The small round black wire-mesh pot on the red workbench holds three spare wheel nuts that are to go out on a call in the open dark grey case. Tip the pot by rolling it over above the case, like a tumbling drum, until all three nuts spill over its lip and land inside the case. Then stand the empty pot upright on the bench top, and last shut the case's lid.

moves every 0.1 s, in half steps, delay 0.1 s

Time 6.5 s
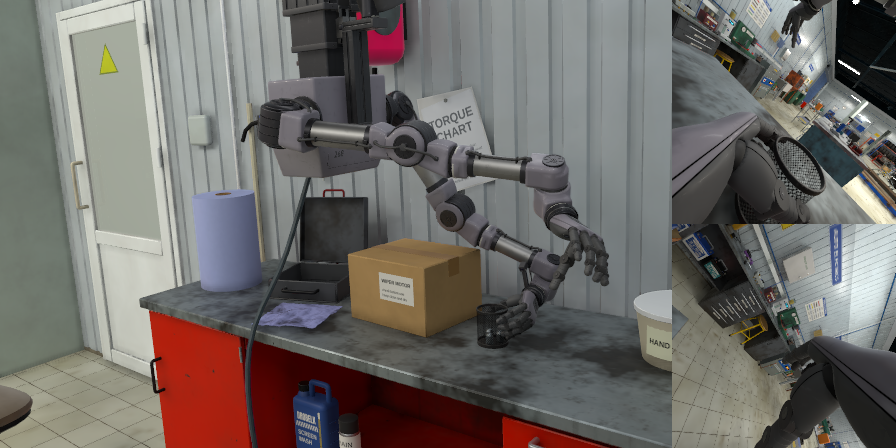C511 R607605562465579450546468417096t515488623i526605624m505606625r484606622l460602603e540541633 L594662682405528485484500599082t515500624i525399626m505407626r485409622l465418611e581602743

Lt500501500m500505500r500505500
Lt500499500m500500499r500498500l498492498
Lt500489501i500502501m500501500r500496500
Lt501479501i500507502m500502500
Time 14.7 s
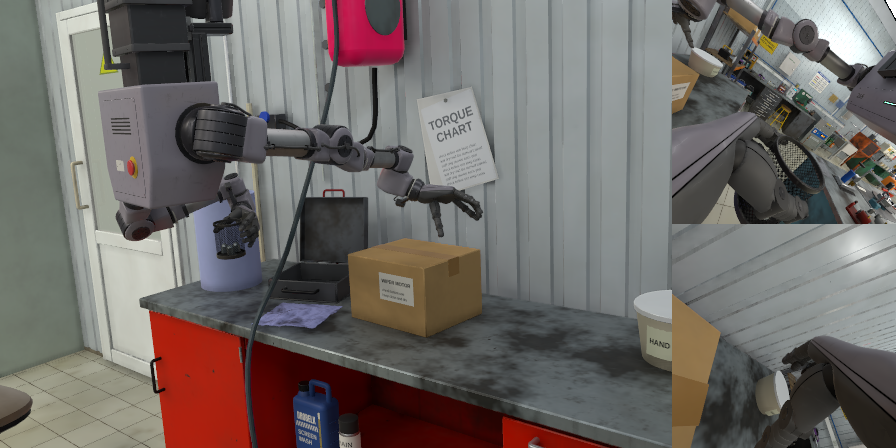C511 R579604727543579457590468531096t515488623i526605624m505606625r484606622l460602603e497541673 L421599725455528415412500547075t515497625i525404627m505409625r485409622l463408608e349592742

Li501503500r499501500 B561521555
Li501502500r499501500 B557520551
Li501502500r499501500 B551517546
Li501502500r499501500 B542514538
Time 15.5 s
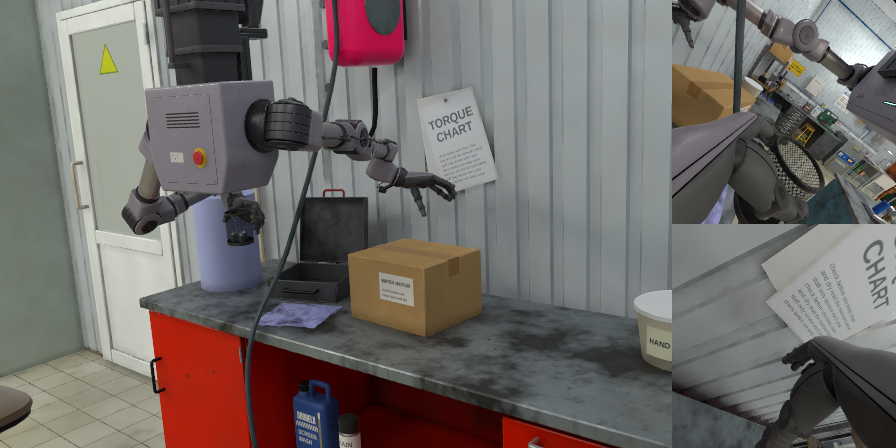C511 R575604796551579467581468550096t515488623i526605624m505606625r484606622l460602603e506541725 L421599760475528407404500526075t515497625i525404627m505409625r485409622l463408608e347592760

Li501502500r499502500
Li501502500r499503500
Li501502500r499502500
Li501502500r499502500
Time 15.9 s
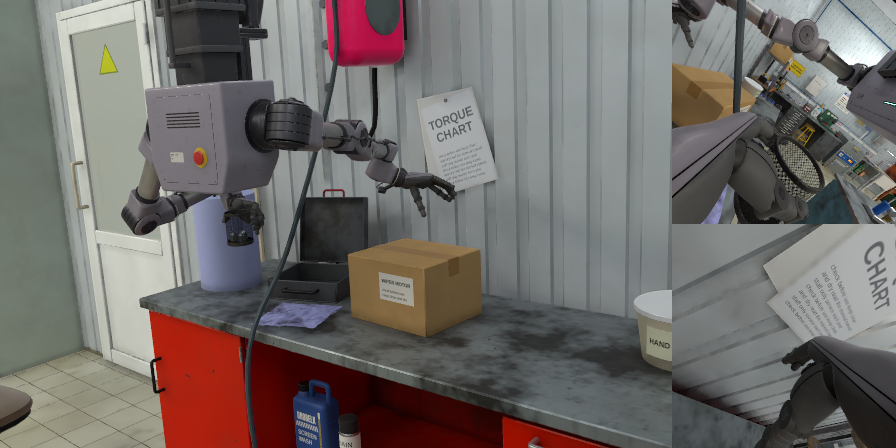C511 R575605796551579467581468550096t515488623i526605624m505606625r484606622l460602603e507541725 L421599759475528407404500526075t515497625i525404627m505409625r485409622l463408608e347592760

L500500500i502502500r499502500
Li502502500r499502500
Li502502500r499501500
Li502502500r499501500
Li502502500r499502500
L505504506502496499500i502502500r499502500
L513510515504492499500i502502500r499502500
L522516526507484499500i502502500r499501500
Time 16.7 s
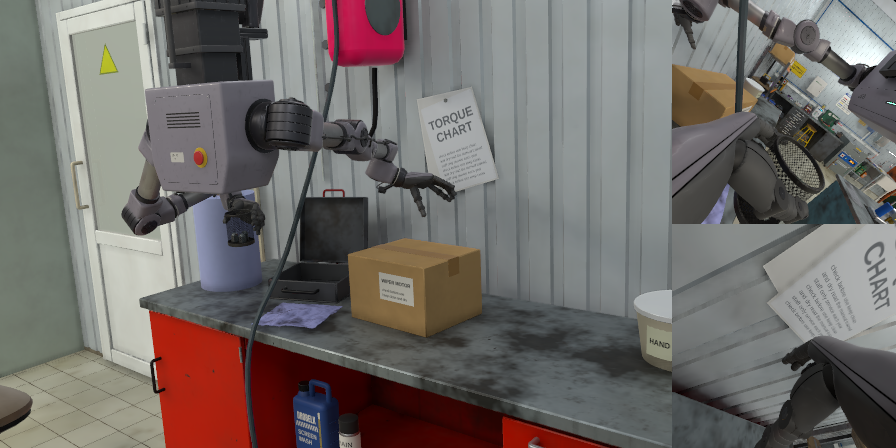C511 R575605796551579467581468550096t515488623i526605624m505606625r484606622l460602603e507541726 L421600760477529407403500524075t515497625i525404627m505409625r485409622l463408608e347592760

L530522532509478498500i502502500r499501500
L536530543513474497500i502502500r499501500
L542536551515470496500i502502500r499502500
L545540556515466496500i502502500r499502500
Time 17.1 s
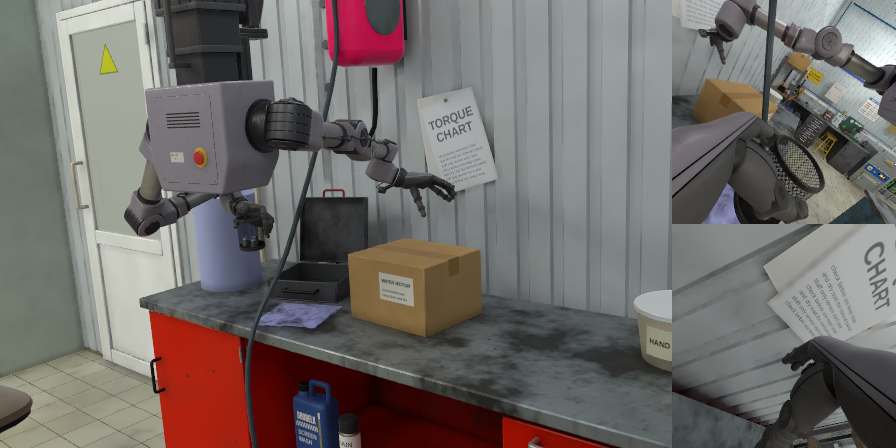C511 R575605796552579467581468550096t515488623i526605624m505606625r484606622l460602603e507541726 L430607769496537407400501505075t515497625i525404627m505409625r485409622l463408608e350594760

L546540558517466496500i502502500r499501500
L545542559517466496500i502502500r499501500
L543540561516466494500i502502500r499501500
L539540562517466496500i502502500r499501500
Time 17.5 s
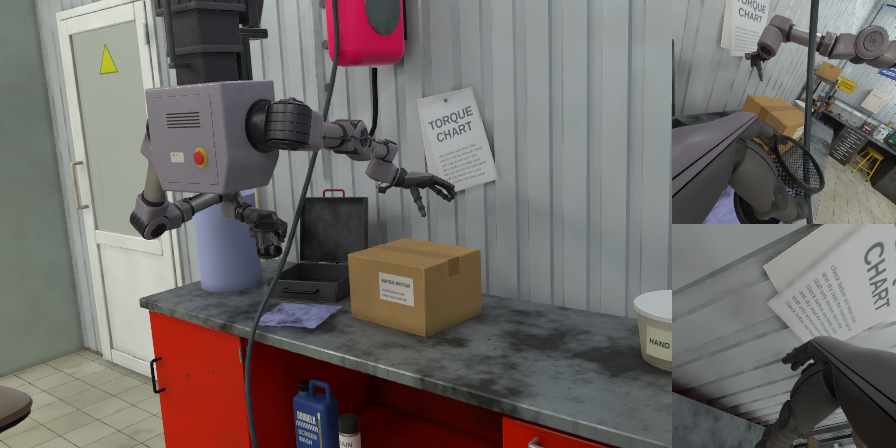C511 R575605796552579467581468550096t515488623i526605624m505606625r484606622l460602603e507541726 L440616781517546413402505483075t515497625i525404627m505409625r485409622l463408608e353596759

L540540563517464496500i502502500r499501501
L538538564519466495500i502502500r499501501
L537538566520466493500i502502500r499502500
L536536564522468495500i502502500r499502500
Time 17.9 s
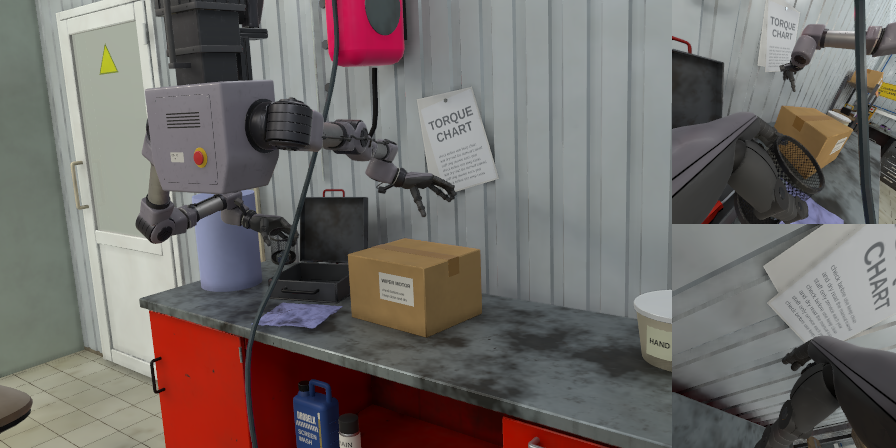C511 R575605796552579467581468550096t515488623i526605624m505606625r484606622l460602603e507541726 L449625795539556427409512460075t515497625i525404627m505409625r485409622l463408608e358599757

L533536564523468496500i502502500r499502500
L532532562523470496500i502502500r499502500
L529530559525470495500i502502500r499502500
L526528556526470497500i502502500r499502500
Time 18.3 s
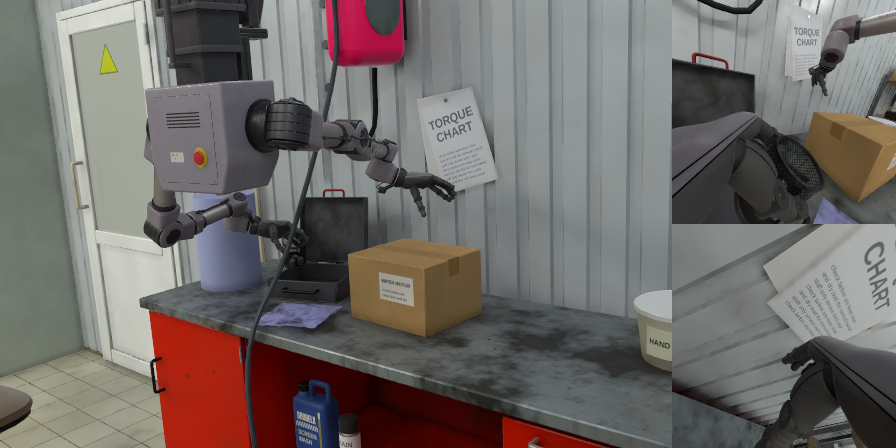C511 R575605796552579467581468550096t515488623i526605624m505606625r484606622l460602603e507541726 L458633811558565450422525442075t515497625i525404627m505409625r485409622l463408608e365603755

L525526555527472498500i502502500r499501500
L524524550528474500500i502502500r499501500
L524522550528472500500i502502500r499501500
L521520547528472500500i502502500r499502500
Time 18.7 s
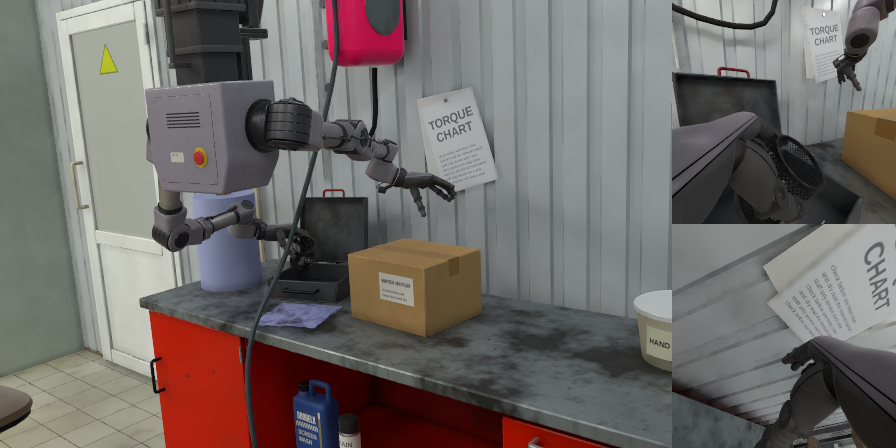C511 R575605796552579467581468550096t515488623i526605624m505606625r484606622l460602603e507541726 L463639822565571473434536435075t516497625i525404627m505409625r485409622l463408608e370605752

L519518547528474500500i502502500r499502500
L517516546530476501500i502502500r499501500
L518516543530476501500i502502500r499501500
L517516536529478504500i502502500r499500500
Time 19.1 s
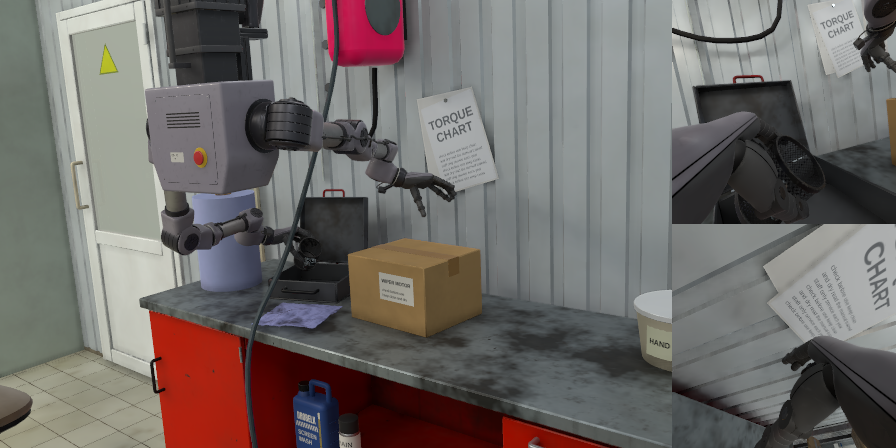C511 R575605796552579467581468550096t515488623i526605624m505606625r484606622l460602603e507541726 L467643833568574501446550432075t516497625i525404627m505409625r485409622l463408608e378607749

L513516528531484508500t501478499i502502500r499501500
L511514519530490511500i502502500r499501500
L507516512530496514500i502502500r499501500
L505516503531502518500i502502500r499501500
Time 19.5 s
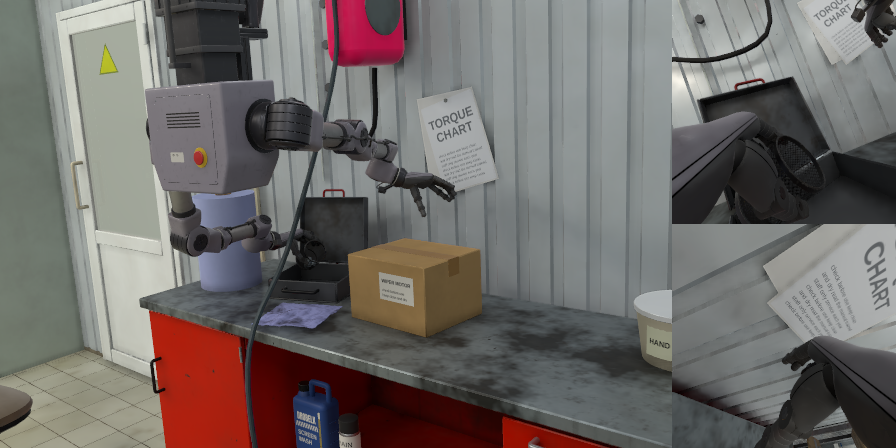C511 R575605796552579467581468550096t515488623i526605624m505606625r484606622l460602603e507541726 L469647839562575524449561439075t516497625i525404627m505409625r485409622l463408608e385609746

L502516499531506521500i502502500r499500500
L502514496531508521500i502502500r498500500
L502512496529508522500t500478499i503502500r499500500
L500508497529508522500i503502500
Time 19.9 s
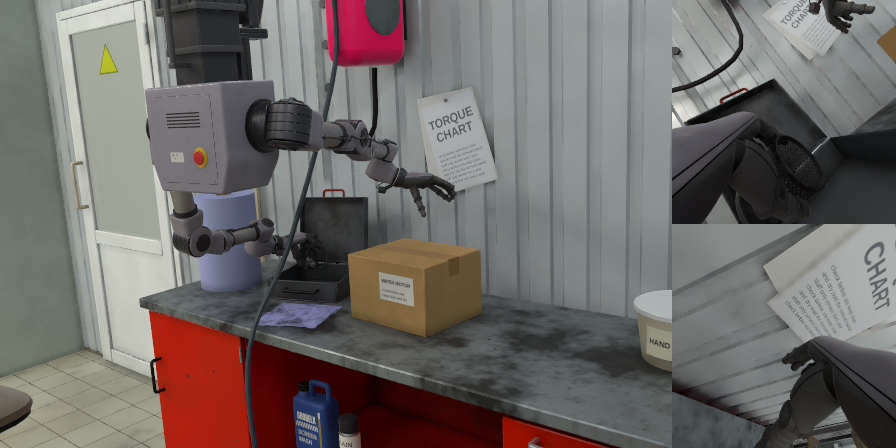C511 R575605796551579467581468550096t515488623i526605624m505606625r484606622l460602603e507541726 L470651839550576541436564459075t516497625i525404627m505409625r485409622l463408608e388609744

L499506498529508522500i503502500
L499504498529508522500i503502500
L500502497531508521500i503502500
L500502497531508521500i503502500
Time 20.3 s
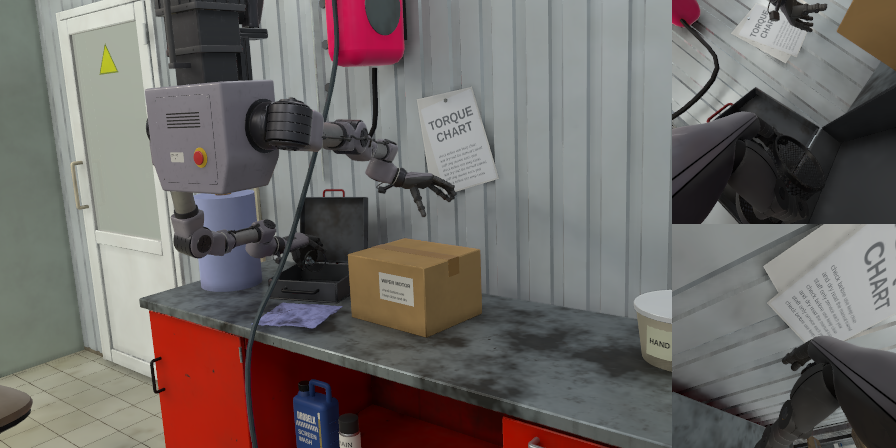C511 R575605796551579467581468550096t515488623i526605624m505606625r484606622l460602603e507541726 L469652839541573555423560477075t515497625i525404627m505409625r485409622l463408608e388610742

L499500498529508522500i503502500
L497498500528510521500i503502500
L497498500531510521500i503502500
L497498503527508519500i503502500
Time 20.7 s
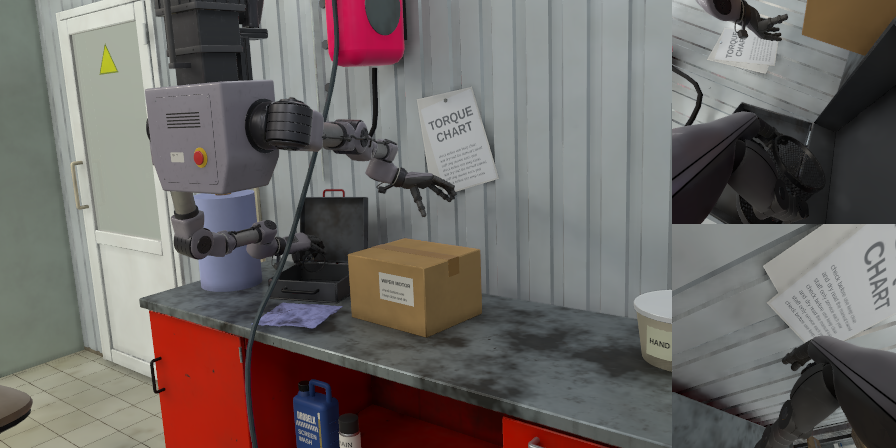C511 R575605796551579467581468550096t515488623i526605624m505606625r484606622l460602603e507541726 L468652839534565568414550495075t515497625i525404627m505409625r485409622l463408608e389610741

L498500501523506518500i503502500
L498498501520504515500i503502500
L499500498516504510500i503502500r500501500
L499500498508502506500i503502500
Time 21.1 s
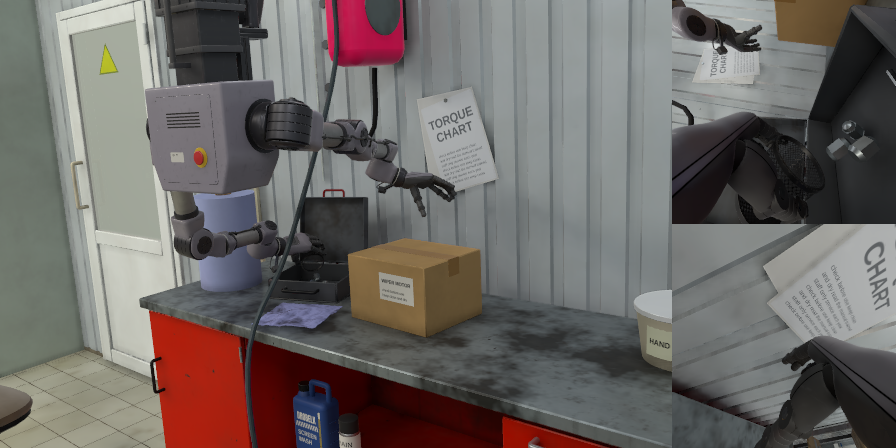C511 R575605796551579467581468550096t515488623i526605624m505606625r484606622l460602603e507541726 L468651840530558576409541506075t515497625i525404627m505409625r485409622l463408608e389610740

L498500501503500503500i503502500
Li503502500
L500500500i503501500
Li503501500
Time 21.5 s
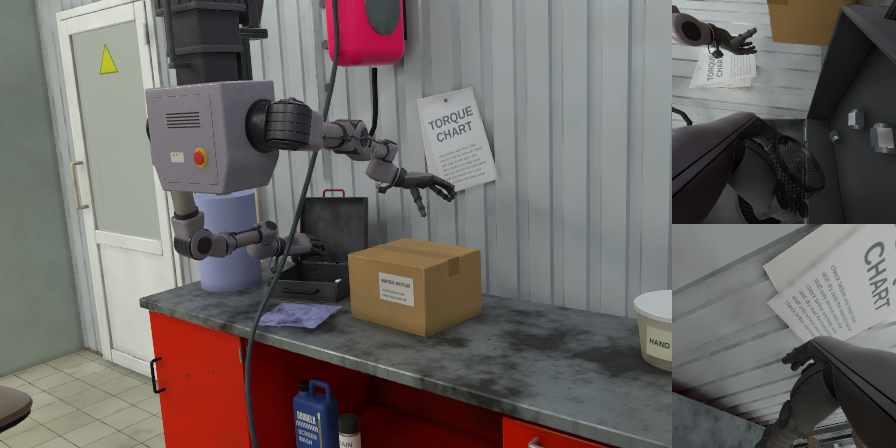C511 R575605796551579467581468550096t515488623i526605624m505606625r484606622l460602603e507541726 L468651840530557577408539506075t515497625i525404627m505409625r485409622l463408608e389611740

Li503502500
L496498498497502500500i503502500
L492496496492502496500i503502500
L484494493486504493500i503502500
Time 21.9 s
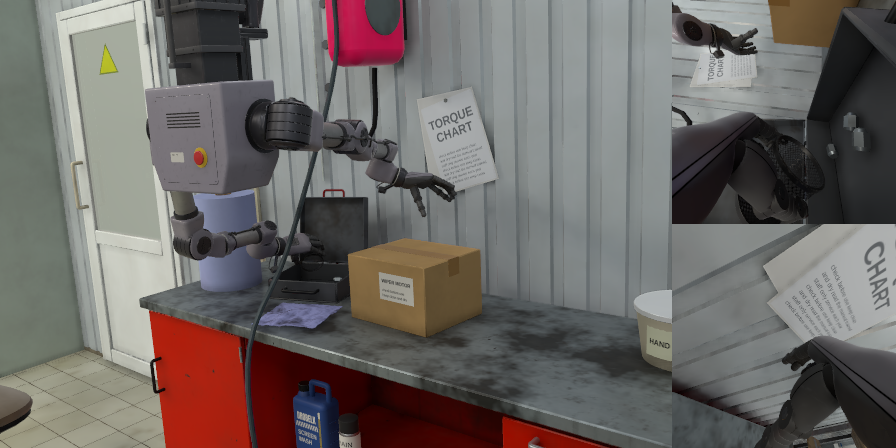C511 R575605796551579467581468550096t515488623i526605624m505606625r484606622l460602603e507541726 L467651840530558575408540506075t515497625i525404627m505409625r485409622l463408608e389611740

L478494490479504491500i503502500
L473490489475506489500i503502500
L470488486471508488500i503502500
L467486483468508487500i503502500
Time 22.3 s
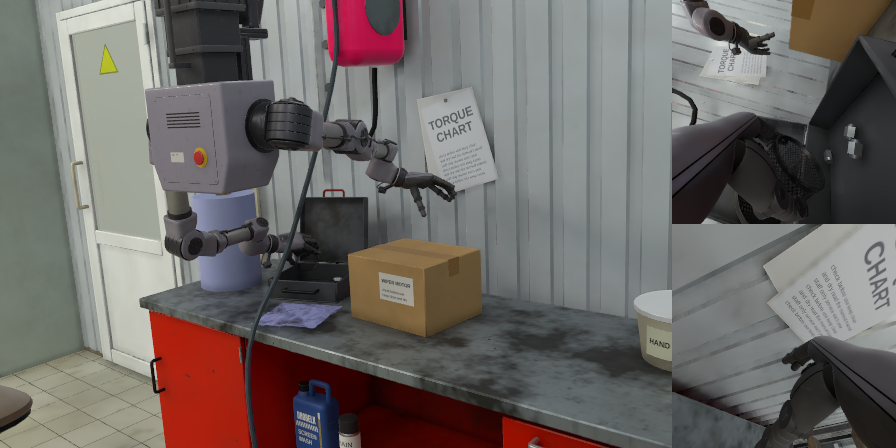C511 R575605796551579467581468550096t515488623i526605624m505606625r484606622l460602603e507541726 L463650837537567564412547503075t515497625i525404627m505409625r485409622l463408608e382610741

L466484481466506487500i503501500
L465484480465506490500i503501500
L463482481465506490500i503501500
L465482483465506490500i503502500
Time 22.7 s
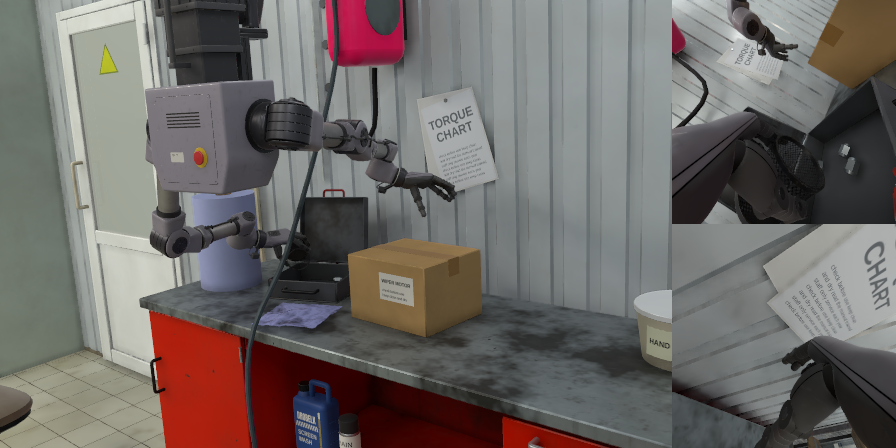C511 R575605796551579467581468550096t515488623i526605624m505606625r484606622l460602603e507541726 L455647832546578543416553494075t515497625i525404627m505409625r485409622l463408608e371608744

L465480483465506490500i503502500
L463480481465506490500i503501500
L463482481467506491500i503501500
L463484481465506493500i503501500
